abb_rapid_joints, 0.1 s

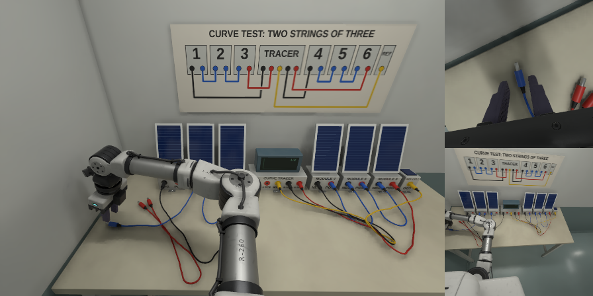R joints 12 93 -86 91 93 -78 1, 709 367 62, 5 26 -96, 98 -20 -1, 29. Torso joints 651. Base. Head 0 30. Camera 260 0 568, 87 0 -50, 0 -100 0
MoveAbsJ [11.7,93.1,-86.5,91.1,93.2,-78.1,1.1], vmax, fine, tool0;
g_MoveTo 28.7;
Set_torso [651.2];
Set_base [0.0,0.0,0.0];
Set_head [0.0,29.9];

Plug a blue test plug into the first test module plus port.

MoveAbsJ [12.2,91.2,-87.5,91.5,91.8,-77.1,-0.6], vmax, fine, tool0;
Set_head [0.1,30.0];
